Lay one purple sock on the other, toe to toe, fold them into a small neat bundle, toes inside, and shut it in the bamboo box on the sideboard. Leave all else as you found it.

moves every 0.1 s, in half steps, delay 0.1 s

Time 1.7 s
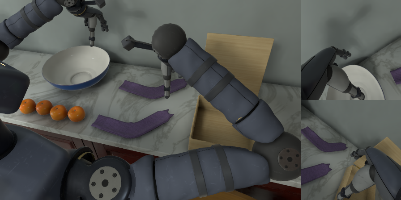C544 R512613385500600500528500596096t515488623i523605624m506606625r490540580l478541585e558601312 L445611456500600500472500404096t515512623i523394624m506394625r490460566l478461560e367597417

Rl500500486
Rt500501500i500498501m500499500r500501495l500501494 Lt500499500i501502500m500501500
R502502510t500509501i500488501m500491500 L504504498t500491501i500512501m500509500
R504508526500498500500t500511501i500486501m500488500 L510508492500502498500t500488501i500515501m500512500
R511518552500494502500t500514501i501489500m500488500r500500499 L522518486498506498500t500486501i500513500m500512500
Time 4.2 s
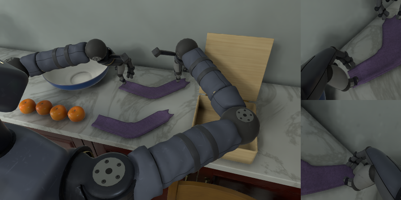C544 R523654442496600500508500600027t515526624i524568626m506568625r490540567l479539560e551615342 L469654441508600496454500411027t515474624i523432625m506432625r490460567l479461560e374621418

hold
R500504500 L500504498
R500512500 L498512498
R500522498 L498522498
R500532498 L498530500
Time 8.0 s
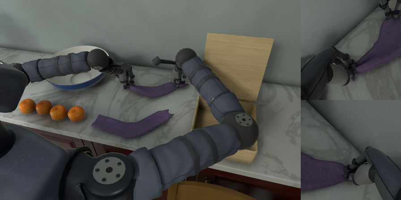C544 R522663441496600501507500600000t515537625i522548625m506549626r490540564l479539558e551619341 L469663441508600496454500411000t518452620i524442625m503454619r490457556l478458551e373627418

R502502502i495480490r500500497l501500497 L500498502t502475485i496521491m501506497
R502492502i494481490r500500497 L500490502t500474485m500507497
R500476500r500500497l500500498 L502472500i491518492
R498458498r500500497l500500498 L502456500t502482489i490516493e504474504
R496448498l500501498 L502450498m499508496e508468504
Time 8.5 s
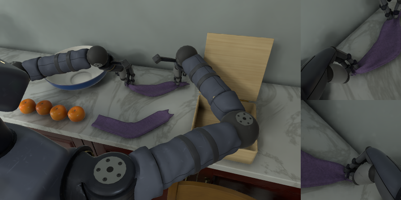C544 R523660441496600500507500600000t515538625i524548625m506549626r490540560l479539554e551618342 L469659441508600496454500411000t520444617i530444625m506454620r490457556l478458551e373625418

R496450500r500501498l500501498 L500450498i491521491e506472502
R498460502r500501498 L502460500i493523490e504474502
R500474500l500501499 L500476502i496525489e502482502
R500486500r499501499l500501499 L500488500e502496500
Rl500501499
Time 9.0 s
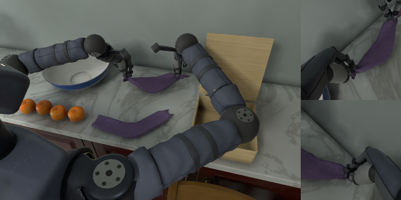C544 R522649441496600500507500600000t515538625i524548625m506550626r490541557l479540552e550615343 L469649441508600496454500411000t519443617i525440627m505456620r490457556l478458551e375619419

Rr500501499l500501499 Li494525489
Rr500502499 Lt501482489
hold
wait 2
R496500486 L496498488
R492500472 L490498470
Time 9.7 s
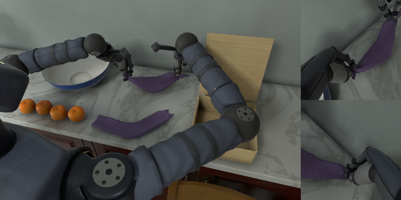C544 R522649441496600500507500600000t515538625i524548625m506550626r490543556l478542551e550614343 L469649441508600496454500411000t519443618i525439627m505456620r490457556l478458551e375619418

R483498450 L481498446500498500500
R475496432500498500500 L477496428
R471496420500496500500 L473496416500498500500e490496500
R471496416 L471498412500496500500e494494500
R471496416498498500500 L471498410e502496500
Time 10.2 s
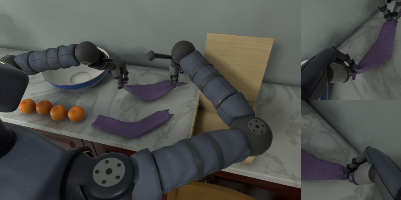C544 R517648427496600501506500600000t515538625i524548625m506550626r490543556l478542551e555614332 L465648425508600496455501411000t519443618i525439627m505456620r490457556l478458551e371619419

R471498416498496500500e511494442 L471498410498498502500e508498500
R471496416 L471496412498498502500e512490500
R471494416 L473494412e512462502
R471496416500498500500 L473496410500498502500e516432500
R471498418498496500500 L471498412500496502500e522412494
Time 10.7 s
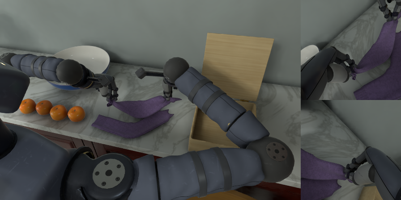C544 R510647404497600501504500600000t515538625i524548625m506550626r490543556l478542551e559613315 L457647401509600496457500410000t519443618i525439627m505456620r490457556l478458551e373615419

R473502422 L473500416e526416490
R475506430498498502500 L475506426498498500500e528428486
R481516452500498502500 L483516450e524448486
R490528478500498500500 L490528476e514484494
R494534504 L494534502e498508502
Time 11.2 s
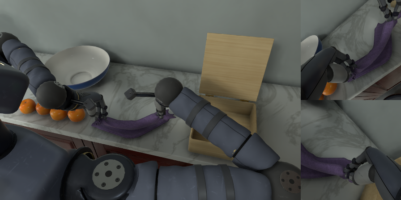C544 R503649384496600501502499600000t515538625i524548625m506550626r490543556l478542551e560613301 L451649380509600497460501408000t519443618i525439627m505456620r490457556l478458551e379595416

R498534524 L496534522498500502500e484518506
R496532532 L496530532e476524508
R497526534 L497526534
R498522530 L498522530
R498518524 L498518526
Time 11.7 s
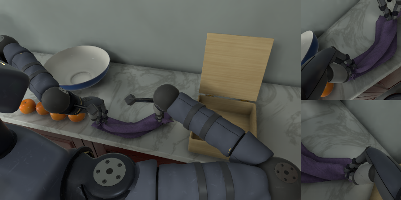C544 R502657389496600500501500600000t515538625i524548625m506550626r490543556l478542551e560615306 L449657385508600496460499408000t519443618i525439627m505456620r490457556l478458551e375600417

R498512516 L498512518
R498508510 L498506508
L500502502
hold
L500500500
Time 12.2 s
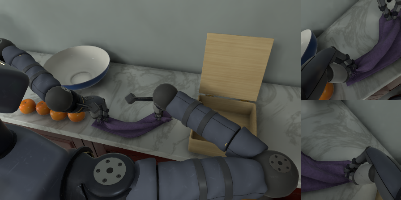C544 R502661393496600500501500600000t515538625i524548625m506550626r490543556l478542551e559616310 L449660389508600496460499408000t519443618i525439627m505456620r490457556l478458551e372602418

hold
R500498500 L500498500
R500490498498500500500 L500490498
R500480496496500500500 L500480496496500498500
R502466492492500498500 L500466492492500498500
R500452488488500498500 L500454488488500500500
R500446482482500498500 L502448482484500500500
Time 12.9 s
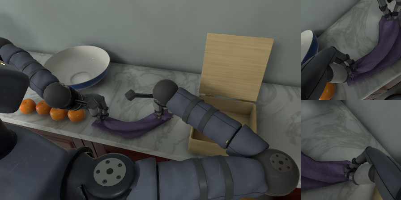C544 R502656392497600497501503600000t515538625i524548625m506550626r490543556l478542551e559615311 L449656388509599493460497409000t519443618i525439627m505456620r490457556l478458551e371601418

R502448472478500498500 L502448474478500498500e488476494
R503454462474500498500 L501452462474500498500e494484496
R501458452470498498500 L503458450470500498500e502492498
R503462448468500498500 L505464446468500498500e504502502
R503466450470500498500 L503468450470500498500e504506502
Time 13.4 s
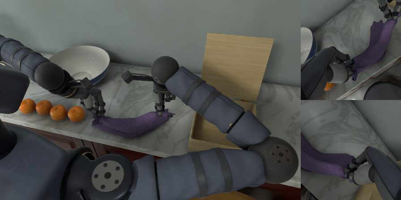C544 R503643383499597476501524597000t515538625i524548625m506550626r490543556l478542551e559609315 L450643379510596472460478411000t519443618i525439627m505456620r490457556l478458551e369596417

R503476462476500498500 L501476462476500498500e504504500
R502484476484500498500 L502484476484500498500
R500492488492500498500 L502492488
hold
hold
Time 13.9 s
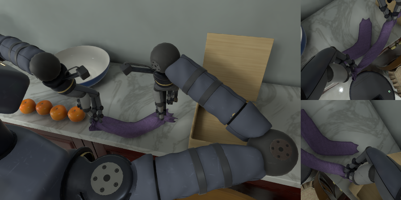C544 R503637373500591458502542591000t515538625i524548625m506550626r490543556l478542551e558606317 L451637369512589455459463417000t519443618i525439627m505456620r490457556l478458551e370596417

hold
hold
hold
hold
hold
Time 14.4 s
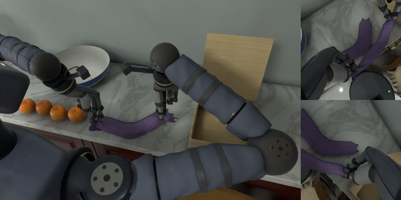C544 R503637373500591458502542591000t515538625i524548625m506550626r490543556l478542551e558606317 L451637369512589455459463417000t519443618i525439627m505456620r490457556l478458551e370596417

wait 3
R500506496 L500506496
R500512496 L500514494
R500520500502500502500 L500522500502500500500
R500528508506500502500 L500526510506500500500
R498530522510500500500 L496528524510500502500
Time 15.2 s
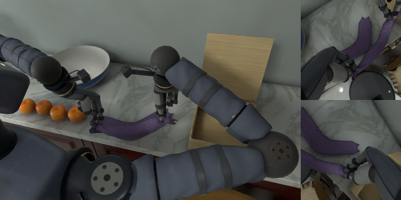C544 R503639373500591459502541591000t515538625i524548625m506550626r490543556l478542551e559607316 L451639369512589456459464416000t519443618i525439627m505456620r490457556l478458551e371598417

R497530536514500500500 L497528536514500502500
R497532542518500502500 L497532542518500502500
R497534544522500502500 L497534544522500502500
R497534540524500502500 L497534540524500502500
R497534538524500502500 L497534536524500502500
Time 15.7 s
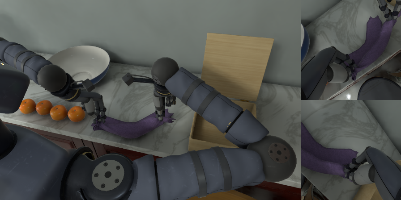C544 R503648383499596472501528596000t515538625i524548625m506550626r490543556l478542551e559611316 L450648379510595469460475412000t519443618i525439627m505456620r490457556l478458551e369600418

R499536534524500502500 L497534534524500500500
R498536530524500502500 L498534530522500500500m500506496
R498530524522500502500e502508482 L498530524520500502500
R498524516518500502500 L498526518518500502500
R498516510514500502500 L498518512514500500500
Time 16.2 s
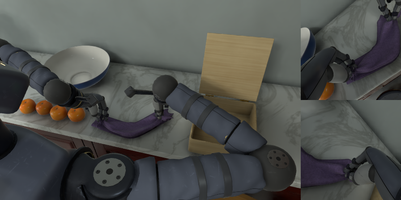C544 R502658392497600493501507600000t515538625i524548625m506550626r490543556l478542551e559615313 L449658388508599489460494409000t519443618i525439627m505456620r490457556l478458551e369602418

R498512506508500500500 L500510508508500500500
hold
R500500502
hold
hold
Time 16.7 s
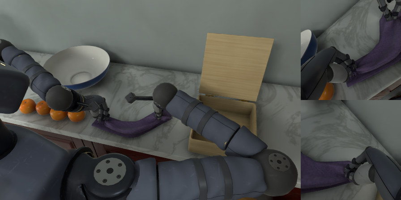C544 R502661394497600500501500600000t515538625i524547625m506550626r490543556l478542551e559616311 L449660391508600496459500409000t519443618i526439627m505456620r490457556l478458551e371603418

Ri494482491 Li494524490
Rt504529486i497492496m499491493r500499502l500499501 Lt499495496i496516494m500498500r500501502l500501501
Rt501502497i501511501m500510499r500499504l501498506 Lt497519505i499500497m501482504r500502506l501501503
Rt500483500i502522502m500519500r500498508l501498505 Lt497532507i498490499m501477505l501502507
Rt500478500i501522500m499524500r500499504 Lt496535508i498487499m501469507l501502506
Ri499518499r500500502l500500502 Lt495537504i498487499m501474503r500500502
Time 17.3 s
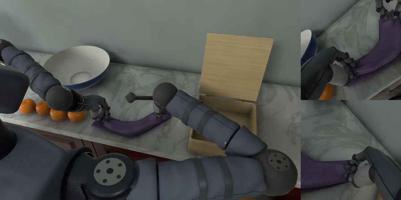C544 R502660394497600500501500600017t515531624i525563626m507563625r490541562l479539556e559616312 L449660391508600496460500409011t518462623i524434626m506439624r490459561l479460556e371603418

Rt500493500i499508499m500507500r500500502l500500502 L498500500t498515501i499494500m500490501r500500502l500500502
Lt500504500i500499500m500499500r500500502
Rr500500502l500500502 Lt500497500m500503500r500500502l500500501
Rr500500502 Lt500497500m500502500r500500502
hold
Rr500499501l501500501 L500498500m500501500
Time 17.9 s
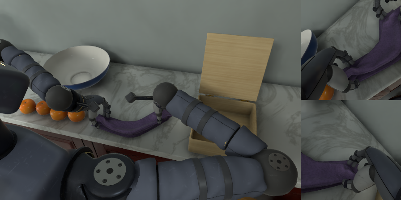C544 R502660394497600500501500600041t515519625i524574625m506575625r490541566l478539559e559616312 L449660391508600496460500409041t515481625i524425625m506425625r490459565l478461559e371603418

R500498500 L500496500
R500496500
R500494500 L498496500
R500492500 L498490500
R500484500 L498484500
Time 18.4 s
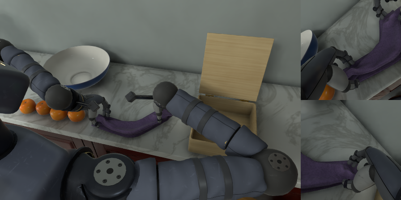C544 R502660394497600500501500600041t515519625i524574625m506575625r490540566l479539560e559616312 L449659391508600496460500409041t515481625i524425625m506426625r490459565l478461559e370603418

R500470498 L498470500
R502454498 L500458500e496468494
R508440494500502500500 L508454502502502500500
R516430488500504500500 L520456504502508502500
R528420478500506500500 L538466505500514502500
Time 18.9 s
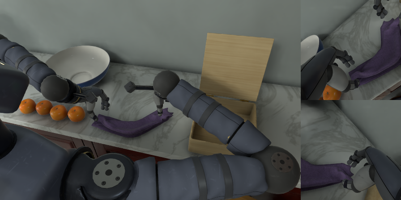C544 R503648393497600500502500600041t515519625i524574625m506575625r490540566l479539560e559613311 L450650391508600497458501409040t515481625i524425625m506426625r490459565l478461559e369596417

R536414469500508500500 L552476505500518502500
R543420463500510500500 L564482505502522504500
R549432457498510498500 L574486507502524504500
R559452449498512498500 L586492509502526504500
R565472445500514498500 L596498509502528504500e562502489
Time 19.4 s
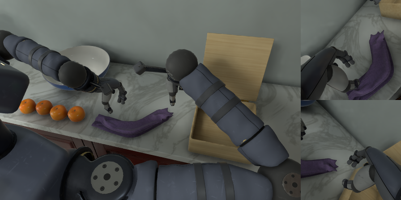C544 R515627384498600500510500599041t515519625i524574625m506575625r490540566l479539560e560609302 L466644393503600496441499419040t515481625i524425625m506426625r490459565l478461559e378594416

R571484441500514498500 L602502508502530502500e568506485
R571486439498512498500 L604504508502530502500e570512483
R567488441498512498500 L600508510500528504500e570518481
R561490447500512498500 L592514511500526502500e566520479
R549492457500510498500 L574522507502520500500
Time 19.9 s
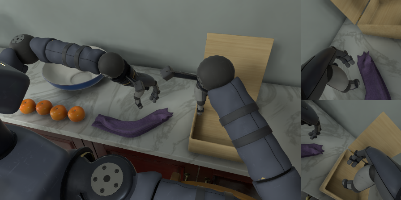C544 R534623368499600500523500597041t515519625i524574625m506575625r490540566l479539560e556612280 L494645396498600497422496438040t515481625i524425625m506426625r490459565l478461559e397596412

R537492467 L554530505502514500500
R524494480498502500500 L536528505
R514496490498502500500 L520518504500504500500
L508510500
hold
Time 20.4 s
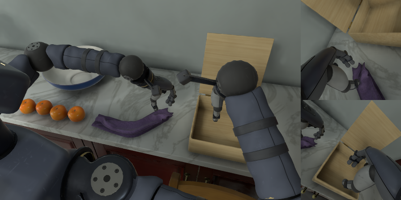C544 R542621362500600500527500596041t515519625i524574625m506575625r490540566l479539560e553614271 L505651398496600498416496446040t515481625i524425625m506426625r490459565l478461559e408602408

R498500500
hold
L500500502
L502508502
L504520500
L506534498
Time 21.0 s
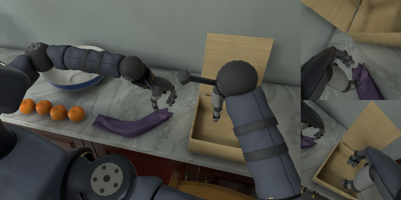C544 R542621362500600500527501596041t515519625i524574625m506575625r490540566l479539560e553614271 L506652398497600498416496446040t515481625i524425625m506426625r490459565l478461559e408602408

R500500500 L506544500
L504542500
L502534500
L502520500e504526500
L500512500e498526502
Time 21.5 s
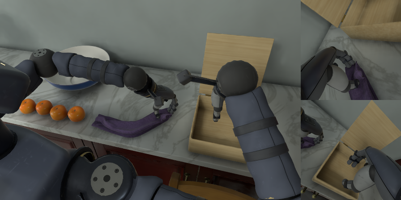C544 R542621362500600500527501596041t515519625i524574625m506575625r490540566l479539560e553614271 L507662398497600498416496446040t515481625i524425625m506426625r490459565l478461559e410608408

Le498520502
Re502504500
Lt501499500
hold
hold
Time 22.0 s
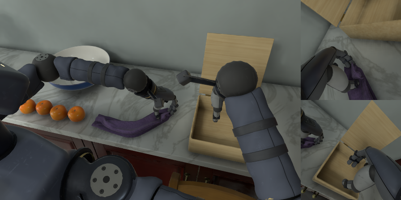C544 R542621361500600500527500596041t515519625i524574625m506575625r490540566l479539560e553614272 L507663398497600498416497446040t514481624i524426625m506426625r490459565l478461559e410613408

Lt501495500i500504500m500504500
Lm500505500
Lt500494500i500505500m500505500
Lt500495500i500504500m500505500
Lt500494500i500504500m500505500
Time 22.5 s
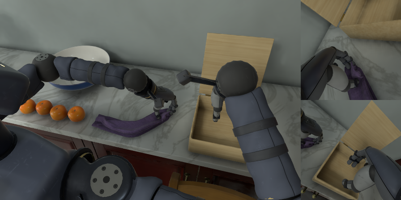C544 R542621361500600500527500596041t515519625i524574625m506575625r490540566l479539560e553614272 L507663397497600498416496446033t514478625i524430625m506431625r490459565l478461559e410612408

Lt501494500i500504500m500505500
Lt501493500i500504500m500505500
Lt501493499i500504500m500505500
Lt501495499i500505500m500506500
Lt501498499i500505500m500506499
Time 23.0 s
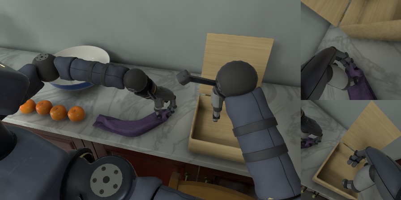C544 R542621361500600500527500596041t515519625i524574625m506575625r490540566l479539560e553614272 L507663397497600498416496446021t514474625i524436625m506439626r490459565l478461559e410612408

Li500505500m500506500
Li500505500m500505500
Li500505500m500505500
Li500505500m500506499
Li500505500m500506499
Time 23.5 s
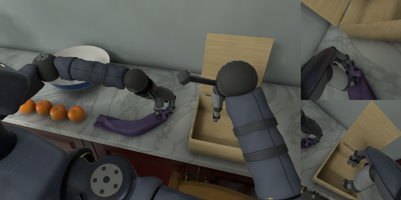C544 R542621361500600500527500596041t515519625i524574625m506575625r490540566l479539560e553614272 L507663398497600498416496446013t515474624i524444625m506447626r490459565l478461559e410612408

Li500505500m500505500
Li500505500m500504500
Li500505499
Lt501484497i498506498m499507496r500500499l501500499
Lt503469490i496512495m498513492r500500497l501500497
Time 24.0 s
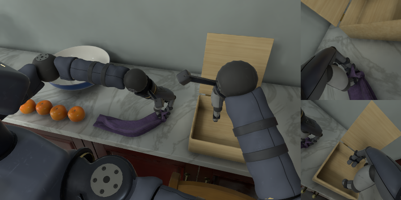C544 R542621361500600500527500596041t515519625i524574625m506575625r490540566l479539560e553614272 L507663398497600498416496446006t515473624i524452625m506453626r490459565l478461559e410612408

Lt505459482i495516491m497518488
L498498500502500498500i494517491r500500497l501500497
L494488500502500496500t505461481r500500497
L488472496504502492500i494517491l500500498e480480510
L480458492506504490500t505461482r500499497l500500498
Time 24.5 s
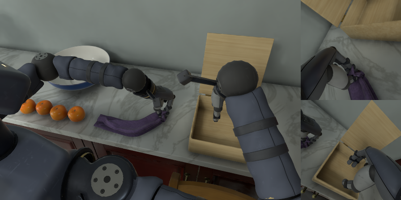C544 R542621362500600500527501596041t515519625i524574625m506575625r490540566l479539560e553614272 L506661397499600499416498446000t515469624i524453625m506453625r490460561l479461555e409612409

L468452488508506486500t505461481l500499498
L460454487510510484500t505460481i493517491r500499497l500499498
L454458485510512482500l500499498
L446464481508512482500r500499498
L440478479508514482500i493519490l500499499
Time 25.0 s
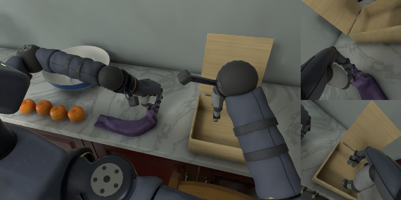C544 R542621362500600500527501596041t515519625i524574625m506575625r490540566l479539560e553614272 L497649394514599507413516454000t515468624i524453625m506453626r490458557l478459552e397607414

L438494479510514480500r500499499l500499499
L440510479510514480500e428526517
L444520481508514482500e430532513
L454526483504512486500e442536509
L464530487502508488500
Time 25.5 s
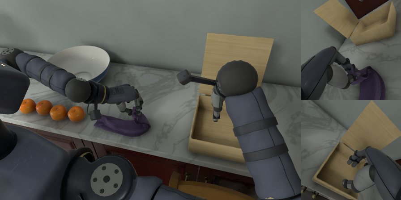C544 R542621362500600500527501596041t515519625i524574625m506575625r490540566l479539560e553614272 L481650388533594512412535468000t515468624i524452625m506453626r490457556l478458551e377612418

L470530490502506492500
L474530490502506494500
L482522494502504494500
L490516496502504496500
L496508498
